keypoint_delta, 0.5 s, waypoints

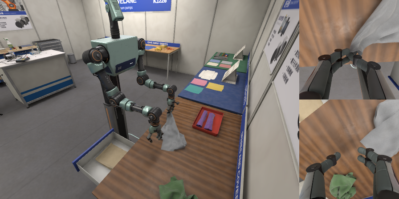R 26 763 647, 0 100 0, 85 0 52, 42, tips 0 -30 146, 12 29 147, -12 29 147. L 187 801 1023, 0 100 0, -64 0 -77, 0, tips 0 6 144, 12 -6 146, -12 -5 145. Base. Camera 1716, -1 55 84, 100 2 0

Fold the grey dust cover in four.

R499508500498500497506500503t500500500i500500500m500500500 L500500499500500500500500500t500477486i500518490m500515492 B500500500
